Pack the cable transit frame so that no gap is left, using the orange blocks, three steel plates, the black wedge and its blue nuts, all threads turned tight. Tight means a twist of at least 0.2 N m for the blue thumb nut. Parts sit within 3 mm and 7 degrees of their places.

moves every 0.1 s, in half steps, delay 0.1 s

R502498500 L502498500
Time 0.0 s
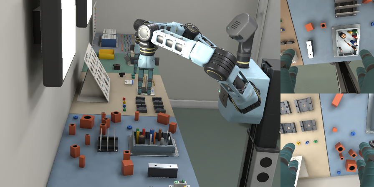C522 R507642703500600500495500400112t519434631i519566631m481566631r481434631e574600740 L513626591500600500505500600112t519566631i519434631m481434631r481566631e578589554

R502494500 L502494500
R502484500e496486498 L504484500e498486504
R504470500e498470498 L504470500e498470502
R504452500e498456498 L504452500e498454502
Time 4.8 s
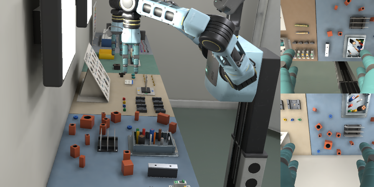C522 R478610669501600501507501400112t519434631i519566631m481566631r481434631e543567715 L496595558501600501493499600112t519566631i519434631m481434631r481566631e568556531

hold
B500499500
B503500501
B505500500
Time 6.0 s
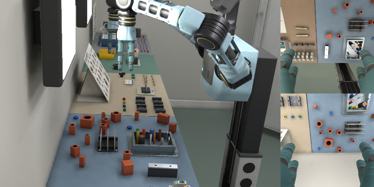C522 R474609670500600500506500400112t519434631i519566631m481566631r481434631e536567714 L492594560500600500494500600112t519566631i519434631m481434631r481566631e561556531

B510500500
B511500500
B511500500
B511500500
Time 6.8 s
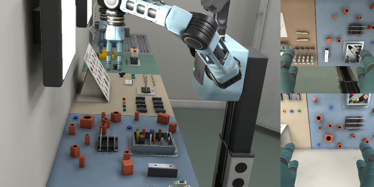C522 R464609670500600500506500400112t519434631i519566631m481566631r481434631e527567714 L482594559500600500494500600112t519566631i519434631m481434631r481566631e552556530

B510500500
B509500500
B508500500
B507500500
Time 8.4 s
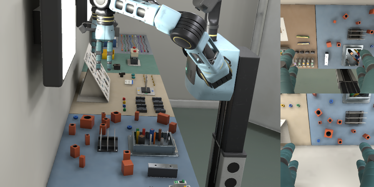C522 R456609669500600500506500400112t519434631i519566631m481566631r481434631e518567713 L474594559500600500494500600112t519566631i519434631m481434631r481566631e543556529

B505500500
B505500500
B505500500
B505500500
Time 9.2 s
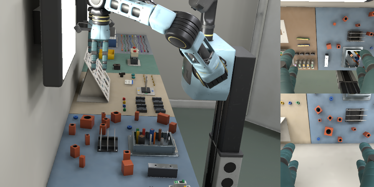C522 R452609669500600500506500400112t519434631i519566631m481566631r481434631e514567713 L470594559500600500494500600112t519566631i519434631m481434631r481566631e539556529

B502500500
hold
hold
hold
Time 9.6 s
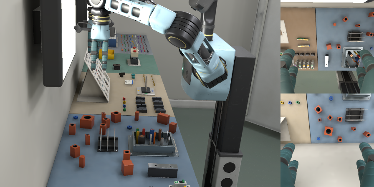C522 R452609669500600500506500400112t519434631i519566631m481566631r481434631e513567713 L470594559499600500494500600112t519566631i519434631m481434631r481566631e539556529

hold
L500500500500500500500
hold
hold
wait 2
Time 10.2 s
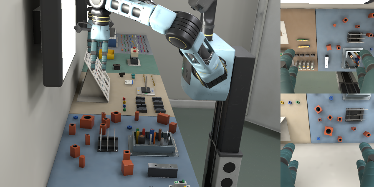C522 R451609669500600500506500400112t519434631i519566631m481566631r481434631e513567713 L470594559498600500494500600112t519566631i519434631m481434631r481566631e539556528

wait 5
L502500500500500500500
hold
hold
hold
hold
E500492
E500468
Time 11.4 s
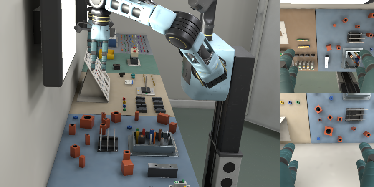C522 R451609669500600500506500400112t519434631i519566631m481566631r481434631e513567713 L470594559498600500494500600112t519566631i519434631m481434631r481566631e539556528

E500435
E500402
E500380
E500375
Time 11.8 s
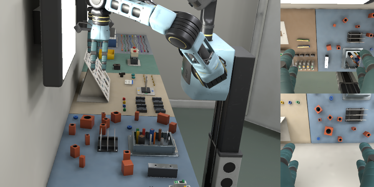C522 R451609669500600500506500400112t519434631i519566631m481566631r481434631e513567713 L470594559498600500494500600112t519566631i519434631m481434631r481566631e539556528

E500387
E500415
hold
hold
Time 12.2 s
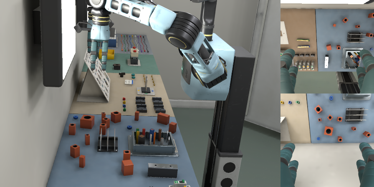C522 R451609669500600500506500400112t519434631i519566631m481566631r481434631e513567713 L470594559498600500494500600112t519566631i519434631m481434631r481566631e539556528

hold
hold
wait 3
E500505
E500525
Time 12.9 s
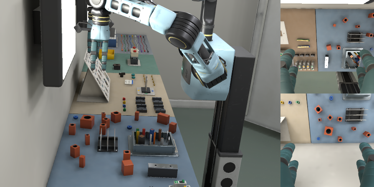C522 R451609669500600500506500400112t519434631i519566631m481566631r481434631e513567713 L470594559498600500494500600112t519566631i519434631m481434631r481566631e539556528

E500556
E500591
E500617
E500628
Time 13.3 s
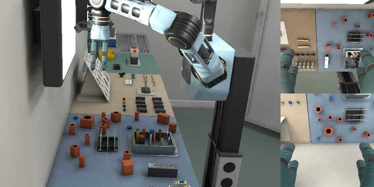C522 R451609669500600500506500400112t519434631i519566631m481566631r481434631e513567713 L470594559498600500494500600112t519566631i519434631m481434631r481566631e539556528

E500622
E500600
E500566
hold
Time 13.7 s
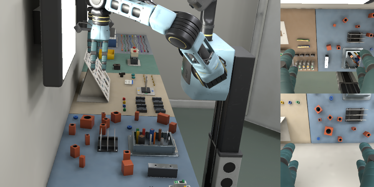C522 R451609669500600500506500400112t519434631i519566631m481566631r481434631e513567713 L470594559498600500494500600112t519566631i519434631m481434631r481566631e539556528

hold
hold
hold
hold
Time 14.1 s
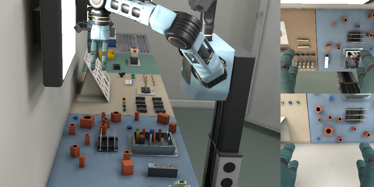C522 R451609669500600500506500400112t519434631i519566631m481566631r481434631e513567713 L470594559498600500494500600112t519566631i519434631m481434631r481566631e539556528

hold
R508520499500494502500t500503500i500497500m500497500r500503500 L510524497
R512546497500484504500t500512500i500488500m500488500r500512500 L521552491
R520584495500474508500 L533594484e515542447
R526610494497464512500t500511500i500489500m500489500r500511500 L541624479500500498500e518562433
R531630492495458514500t500511499i500490499m500490499r500510499 L548644475e519580427
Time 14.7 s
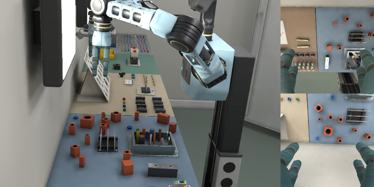C522 R453618668497600500516500401095t519445631i519556632m481556632r481444632e514571718 L473604557498600500494500600112t519566631i519434631m481434631r481566631e542562521

R533638490495454514500t500511500i500489500m500489500r500511500 L550650473e520590429
R533642490495454512500t500511500i500489500m500489500r500511500 L552650473e522592437
R533642490493454512500t500512500i500488500m500488500r500512500 L552650473e525592445
R533642490491454511500t500512500i500489500m500489500r500511500 L552650473500500498500e529586454
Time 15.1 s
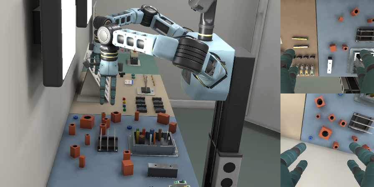C522 R457638667491600497538500407074t519456631i519546631m481546631r481454631e515577724 L479626553499600500494500600112t519566631i519434631m481434631r481566631e545573511

R533642492491454511500t500511500i500489500m500489500r500511500 L550646475e526580464
R533642492491454511500t500505500i500490500m500490500r500510500 L543624481e522570473
R532642494491454511500t500504500i500495500m500495500r500505500 L533594486e517548483
R530638494489456511500t500501500i500499500m500499500r500501500 L521554491
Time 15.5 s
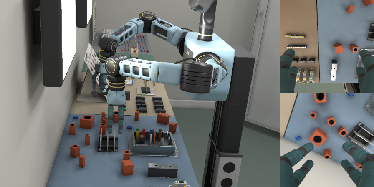C522 R462663665486598489561500421049t519469631i519534631m481534631r481466631e515587729 L487651548500600500494500600112t519566631i519434631m481434631r481566631e549587504

R526630496489458509500t500507498i500492498m500492498r500508498
R520608497492472507500t500501500i500499500m500499500r500501500 L506506500
R512582501496486504500t500505499i500491498m500491498r500509498
R506548500t500498501i500501501m500501501r500499501
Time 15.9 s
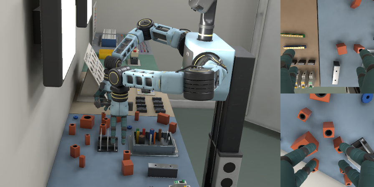C522 R466685663485597480578500438039t519473630i519528631m481528631r481472631e514597730 L490658547500600500494500600112t519566631i519434631m481434631r481566631e551591503

Ri500501500m500501500r500499500
hold
L502498500
hold
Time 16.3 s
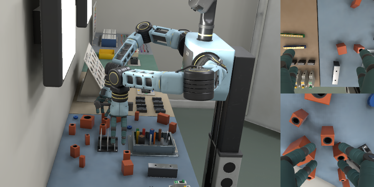C522 R466691663485597479579500439041t519471631i519528631m481528631r481472631e513600729 L490658547500600500494500600112t519566631i519434631m481434631r481566631e551591503

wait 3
L504498500
R504498502
L504498502
hold
R502498500
Re496496496
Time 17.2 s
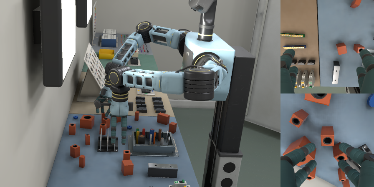C522 R467691663484597479579500439042t519471631i519529631m481529631r481471631e514600729 L490658547500600500494500600112t519566631i519434631m481434631r481566631e551591503

hold
R502508500
R500522500500498500500
R500534500
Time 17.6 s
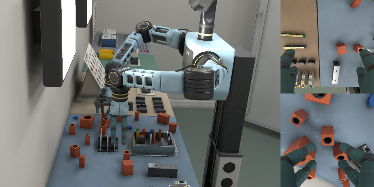C522 R467691663484597479579500439042t519471631i519529631m481529631r481471631e513599729 L490658547500600500494500600112t519566631i519434631m481434631r481566631e551590503

R498542500
R500540498
R502538500e496530494
R504528500t500512500i500489500m500489500r500511500e498528496
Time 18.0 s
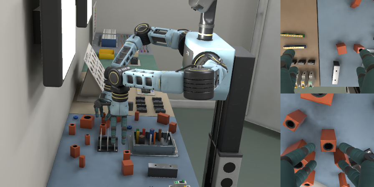C522 R466697663485597479580500440042t519471631i519529631m481529631r481471631e512602727 L490658547500600500494500600112t519566631i519434631m481434631r481566631e551590503

hold
Rt500513500i500488500m500488500r500512500
Rt500501499i500496500m500496500r500504500
Rt500506498i500491497m500494498r500506498
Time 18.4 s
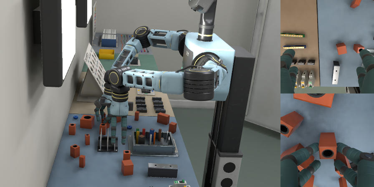C522 R466701663485597479580500440025t519481632i519522632m481518631r481482631e512606727 L490658547500600500494500600112t519566631i519434631m481434631r481566631e551591503

Rt500512495i500481493m500486494r500514494
Rt500517493i500475489m500480490r500520490
Ri500476490m500484492r500516492
R502486500t500518493i500474489m500489495r500511495
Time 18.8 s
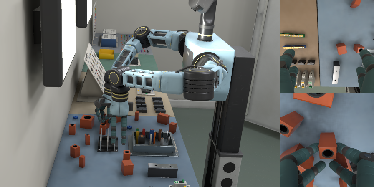C522 R466701663485597479580500440024t519481631i519521631m481508627r481492627e512606727 L490658547500600500494500600112t519566631i519434631m481434631r481566631e551591503

R502464500
R504436498
R510414495
R525406484500492500500
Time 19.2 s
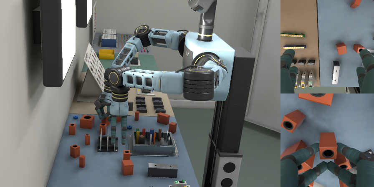C522 R466696663485597479580500440023t519482631i519521631m481506626r481494626e513604728 L490658547500600500494500600112t519566631i519434631m481434631r481566631e551591503

R548412465500478500500
R578432445500462500500
R601458426500450500500e491480487
R616480413500442500500e478488473
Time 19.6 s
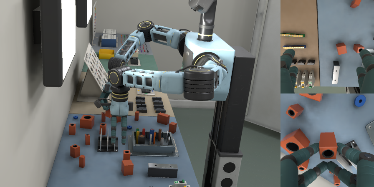C522 R473682658486596478585500448023t519482631i519521631m481506626r481494626e515598731 L490658547500600500494500600112t519566631i519434631m481434631r481566631e551591503

R624494408500440500500e467490458
R626498408500440498500
R626500408500440498500
R611504419498446498500
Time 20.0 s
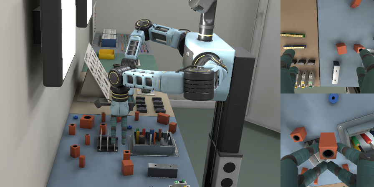C522 R495679641495597475599501483023t519482631i519521631m481506626r481494626e509596723 L490658547500600500494500600112t519566631i519434631m481434631r481566631e551591503

R586510439498458498500
R554512463498474500500
R529508484
hold
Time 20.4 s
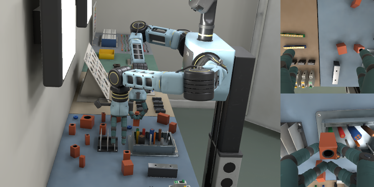C522 R508681631501597474600500506023t519482631i519521631m481506626r481494626e505598715 L490658547500600500494500600112t519566631i519434631m481434631r481566631e551591503

hold
hold
hold
R502500500500500498500
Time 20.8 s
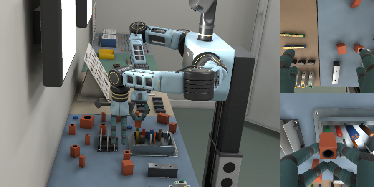C522 R509681631501597474600500506023t519482631i519521631m481506626r481494626e504598715 L490658547500600500494500600112t519566631i519434631m481434631r481566631e551591503

R502502500
R502506502498498496500
R502508502498498494500
R500510502498498494500
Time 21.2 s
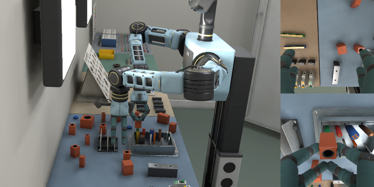C522 R509682630503596474600499507023t519482631i519521631m481506626r481494626e504598715 L490658547500600500494500600112t519566631i519434631m481434631r481566631e551591503

R502510502
R502512502
R502512502t500516495
R502514502
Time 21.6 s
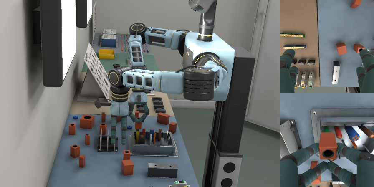C522 R509684631506596473600496508023t519482631i519521631m481506626r481494626e504600715 L490658547500600500494500600112t519566631i519434631m481434631r481566631e551591503

R502514502e497500492
R502514502e497502492
R502512502
R504512502
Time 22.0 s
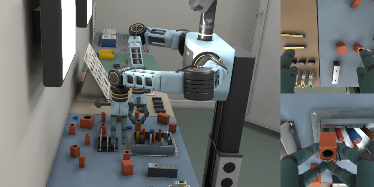C522 R509686631506596473600496508023t519482631i519521631m481506626r481494626e504600714 L490658547500600500494500600112t519566631i519434631m481434631r481566631e551590503

R504512502
R502512502
R502512500
R502514500
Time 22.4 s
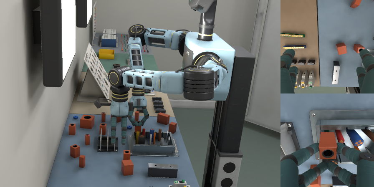C522 R509689631505596473600496508023t519482631i519521631m481506626r481494626e504601714 L490658547500600500494500600112t519566631i519434631m481434631r481566631e551590503

R502514502
R504514502
R504512502
R502512502
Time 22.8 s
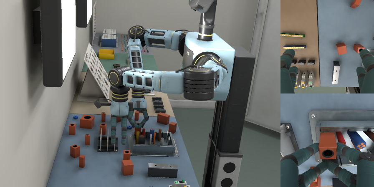C522 R509691631505596473600496508023t519482631i519521631m481506626r481494626e504603713 L490658547500600500494500600112t519566631i519434631m481434631r481566631e551590503

R502512502
R502512502
Rt500517494i500473488
hold
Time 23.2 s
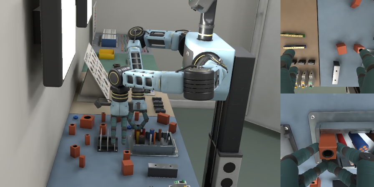C522 R509693631505596473600496508023t519481631i519520631m481506626r481494626e503604713 L490658547500600500494500600112t519566631i519434631m481434631r481566631e551590503

hold
R502500502
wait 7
Rt500517494i500475490m500493496r500507496
Rt500508497i500488496m500497498r500503498
R504502500t500499500i500501500m500502500r500498500
Rt500498500i500502500m500504500r500496500
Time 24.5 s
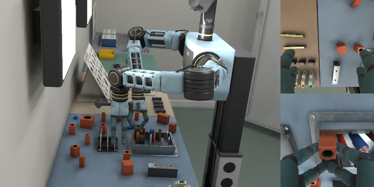C522 R509693631506596473600496508023t519481631i519520631m481506626r481494626e504604713 L490658547500600500494500600112t519566631i519434631m481434631r481566631e551590503

Rt500496500i500505500m500506500r500494500
Rt500495499i500508500m500511502r500489502
Rt500495500i500510501m500513504r500487504
Rt500498500i500511502m500512504r500488504
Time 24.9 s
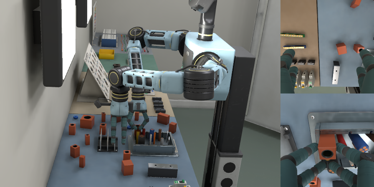C522 R509693631505596473600496508028t519477631i519521630m481512626r481488627e503604713 L490658547500600500494500600112t519566631i519434631m481434631r481566631e551590503

Ri500512502m500509503r500491503
Rt500499500i500515502m500507502r500493502
Ri500516502
R504488500i500518502
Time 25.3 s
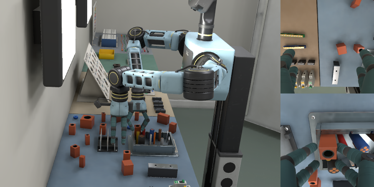C522 R509693631505596473600497508032t519474631i519523630m481525631r481475631e503604713 L490658547500600500494500600112t519566631i519434631m481434631r481566631e551590503

R500466500t500502500i500514502m500499500r500501500
R476456495500516500500t500504499i500501501m500496499r500504499
R439458486500542502500t500508498i500486498m500488497r500512497
R399472480500566502500t500513496i500473493m500480494r500520494e493490484
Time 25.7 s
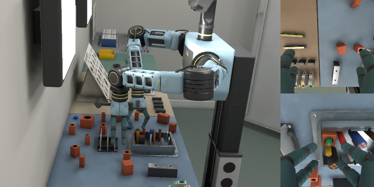C522 R508689630505596473600496506042t519475631i519533631m481525631r481475631e504602714 L490658547500600500494500600112t519566631i519434631m481434631r481566631e551591503

R373486474500580502500t500499501i500497500m500502501r500498501e488498469
R360496471502586502500e483504455
R356500469502588502500t500492502i500510503e480512441
R358500469502588504500e480510435
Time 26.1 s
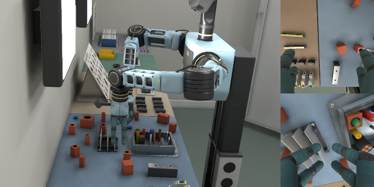C522 R488686626494596474594497465023t519479631i519519630m481518630r481482630e502602710 L490658547500600500494500600112t519566631i519434631m481434631r481566631e551591503

R358498469502590504500
R358500471502590504500
R360502471502590504500
R385514477502572504500
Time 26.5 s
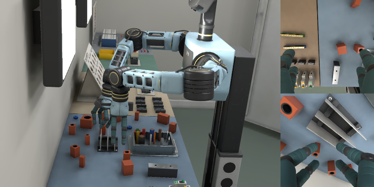C522 R463686621482597483564498423032t519476631i519524631m481524631r481476631e499604697 L490658547500600500494500600112t519566631i519434631m481434631r481566631e551591503

R423528485500548504500
R462532494500524504500
R486522499
hold
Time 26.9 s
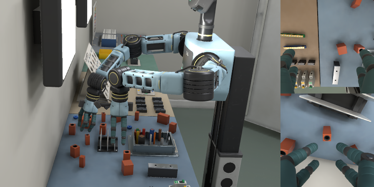C522 R447691618477597491535500406032t519476631i519524631m481524631r481476631e498610684 L490658547500600500494500600112t519566631i519434631m481434631r481566631e551591503

hold
hold
R502502502
R502514502
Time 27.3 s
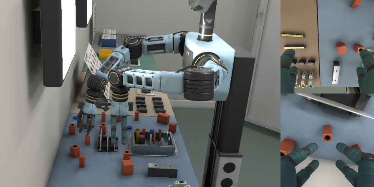C522 R447691618476597491535500406032t519476631i519524631m481524631r481476631e498610684 L490658547500600500494500600112t519566631i519434631m481434631r481566631e551591503

R504528504
R504538504
R504540504
R504538502
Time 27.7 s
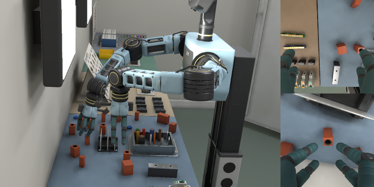C522 R447696618476597491535500406032t519476631i519524631m481524631r481476631e498612683 L490658547500600500494500600112t519566631i519434631m481434631r481566631e551591503

R502532502t500505500i500494500m500494500r500506500
R502522502t500512500i500488500m500488500r500512500
R502510502m500488500r500512500
Rt500501500i500497499m500496499r500504499
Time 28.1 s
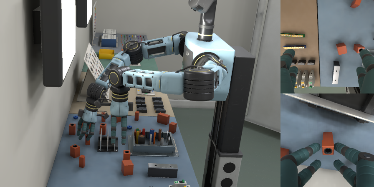C522 R447701618476597491535500406019t519483631i519517631m481518631r481483631e499616681 L490658547500600500494500600112t519566631i519434631m481434631r481566631e551591503

Rt500505498i500490496m500491496r500509496
Rt500511495i500481491m500484492r500516492
R502494502t500515493i500477489m500479489r500521489
R502472502m500484492r500516492
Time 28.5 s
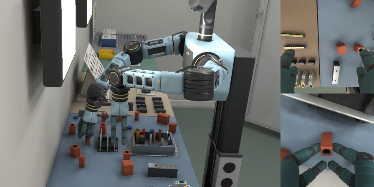C522 R447701618476597491535500406014t519485630i519515630m481506627r481494627e499616681 L490658547500600500494500600112t519566631i519434631m481434631r481566631e551591503

R502446502t500515494i500477490m500486493r500514493
R504418502i500477489
R512402503500496500500
R542404505500482500500e493438542
